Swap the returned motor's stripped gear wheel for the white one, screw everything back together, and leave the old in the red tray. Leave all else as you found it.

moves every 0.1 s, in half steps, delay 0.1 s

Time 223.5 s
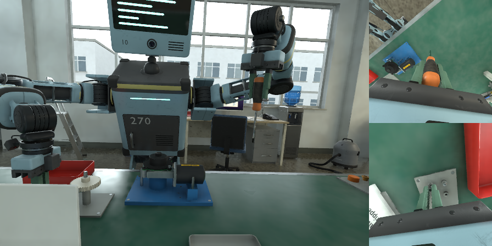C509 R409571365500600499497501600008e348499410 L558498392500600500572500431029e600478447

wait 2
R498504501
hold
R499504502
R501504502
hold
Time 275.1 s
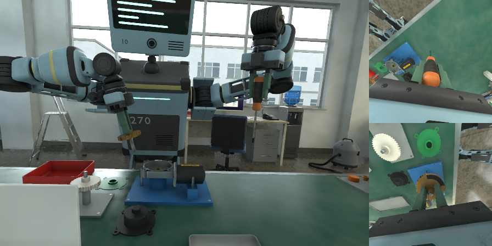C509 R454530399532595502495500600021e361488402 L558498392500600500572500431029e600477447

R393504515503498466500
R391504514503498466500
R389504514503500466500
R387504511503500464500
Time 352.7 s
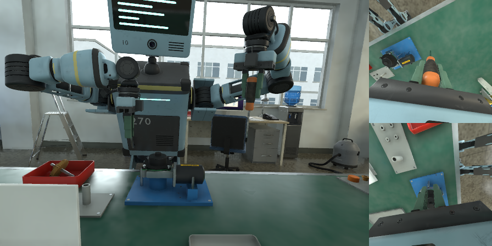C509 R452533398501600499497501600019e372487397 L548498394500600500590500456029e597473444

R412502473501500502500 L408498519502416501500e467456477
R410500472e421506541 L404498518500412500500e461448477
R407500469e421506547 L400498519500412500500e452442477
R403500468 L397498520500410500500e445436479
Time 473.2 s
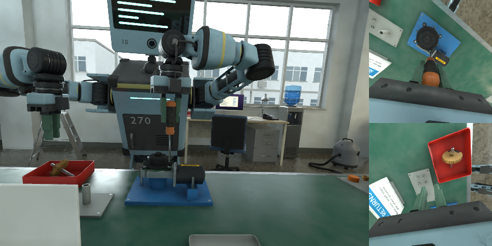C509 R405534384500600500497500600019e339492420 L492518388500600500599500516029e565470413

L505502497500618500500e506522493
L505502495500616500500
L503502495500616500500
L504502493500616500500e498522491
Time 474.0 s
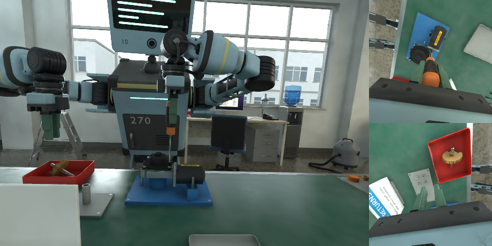C509 R405533384500600500497500600019e339492420 L493518387500600501497501400029e565480409

L498502493499618502500
L495502495499618502500
L495502495498616501500e492518492
L495502497499616502500
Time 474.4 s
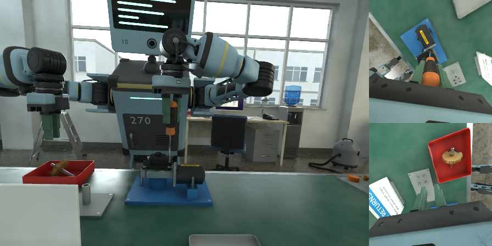C509 R406533384500600500497500600019e339492420 L492518386500600501421501439029e563484407

L494502498499616502500e493514494
L494502500499616502500
L494502500499618502500
L494500500499604502500e497506497
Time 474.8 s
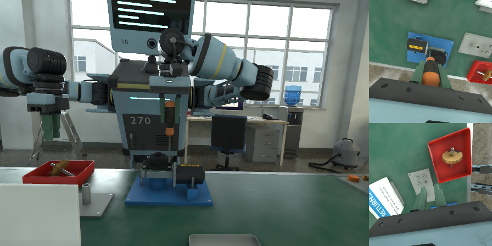C509 R405534384500600500497500600019e339492419 L491518385501600501401501511029e562486406

L498494499499534502500e503486503
L501486498498456501500
L502486499498408501500e506476508
L504490499498390499500e508472510
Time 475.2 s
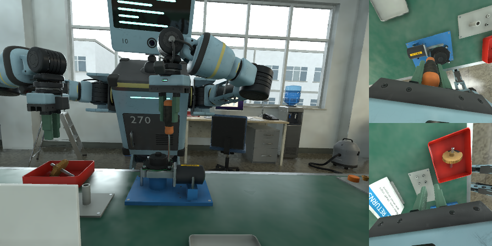C509 R406533383500600500497500600019e339491420 L491517385500600500407500536029e561485406

L506492500498384499500e508474510
L506494500500382500500e504482507
L506492502500382500500
L505494503501382498500e506476510
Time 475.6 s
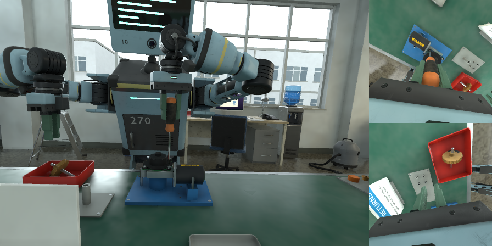C509 R405533383500600500497500600019e339492420 L492515385500600500411500454029e563480408

L503492505501382498500
L503492505498382499500e505474512
L503494505498384499500e507472514
L500494506500384500500
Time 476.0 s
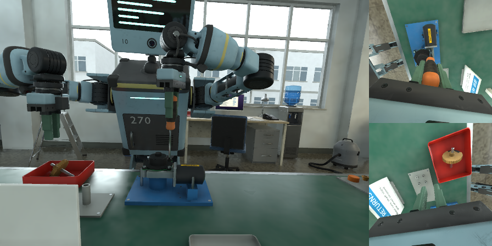C509 R405534384500600500497500600019e339492420 L493514386500600500480500402029e564475410

L498496506500382500500
L498498506500380500500e501472513
L499500504500382500500
L497498503500384500500
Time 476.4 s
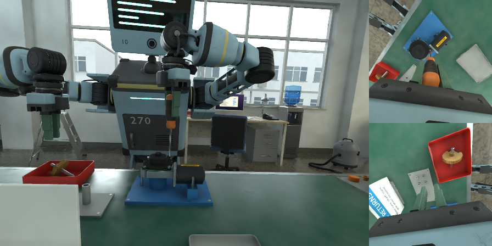C509 R405533383500600500497500600019e339492420 L493513388500600500571500430029e565468414

L495500503500382500500e494470513
L495498503498380499500
L496498501498382499500
L494500500500384500500e491470512
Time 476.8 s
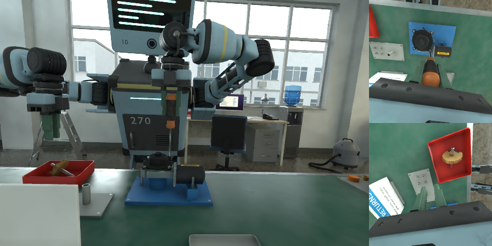C509 R405534384500600500497500600019e339492419 L492513388500600500599500511029e564462416

L494500498500382500500
L497498497500390500500
L499500498500424500500
L498500499500462500500
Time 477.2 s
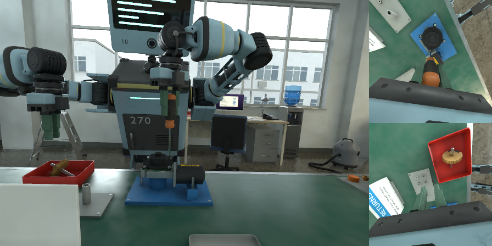C509 R405534384500600500497500600019e339492420 L491513388500600500565500576029e562457418

L498500499498486499500
hold
L500498500500500500500
hold
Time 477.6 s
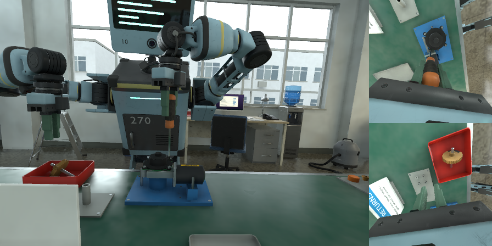C509 R405534384500600500497500600019e339492420 L491514388500600500551500586029e562456419

L500502500
L502510501e506516493
L504518501e507522489
L504518501e509522490
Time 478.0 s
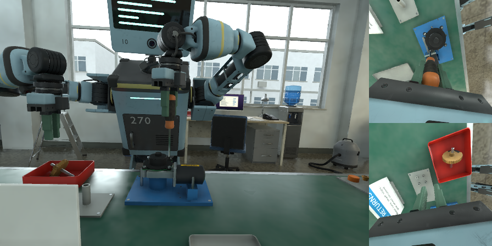C509 R405534384500600500497500600019e339492420 L491514388500600500551500586029e562458418

L502514501e506520491
L500514500
L501512498
L500506500
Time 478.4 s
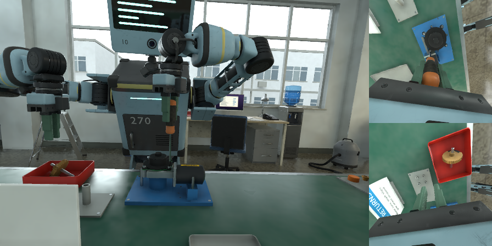C509 R405534383500600500497500600019e339492420 L491518388500600500551500586029e563462416

hold
hold
L502502501501548498500
L506502502501596498500
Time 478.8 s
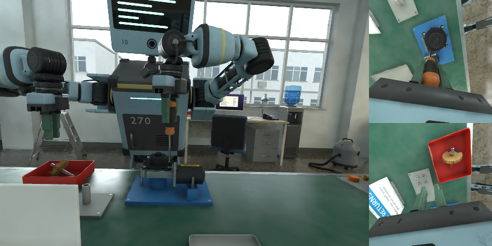C509 R405534384500600500497500600019e339492419 L491519388500600500554500584029e564463415

L508502502500614500500e509528490
L508502500500616500500e506524491
L506502500501618498500e504522491
L507502498501618498500
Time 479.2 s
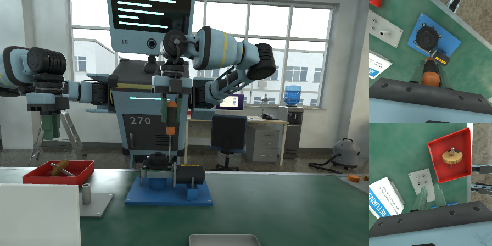C509 R406533384500600500497500600019e339492420 L492518388499600500597501525029e565468414

L507502498501616498500
L507502496501614498500e500522492
L505502495499616498500
L505502495499616498500e496520491
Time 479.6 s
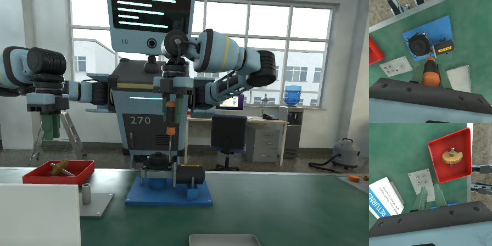C509 R405534384500600500497500600019e339492419 L493518388499600501574501433029e566475411

L504502493499616498500
L502502492501616498500e496514493
L500502492499616498500
L500502494498616499500
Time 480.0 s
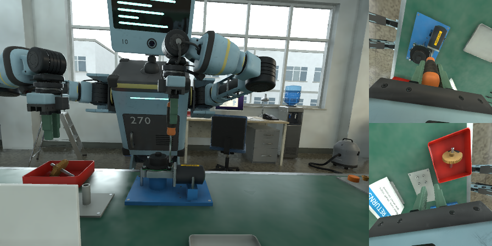C509 R405534384500600500497500600019e339492420 L493518387499600501507501400029e566478410

L500502494498616499500e494516492
L497502495498616499500
L495502495498616499500
L495502497498616499500e490516491
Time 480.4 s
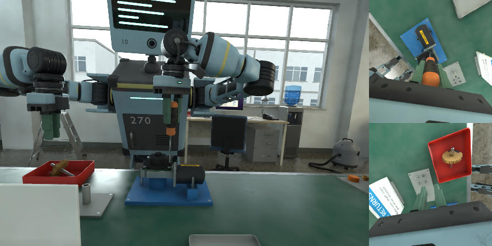C509 R405533384500600500497500600019e339492420 L493518386499600501428500431029e564482408

L494502498498616499500
L496502499498616501500e493514494
L496502501499616502500
L496500501500602500500e495504495
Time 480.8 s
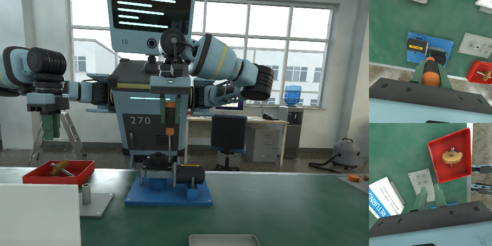C509 R405534384500600500497500600019e339492420 L492518385500600501401500510029e562486406

L498494499498532499500e498486501
L502486499498456499500
L505486497498410499500e504476507
L504492499500390500500e508472510
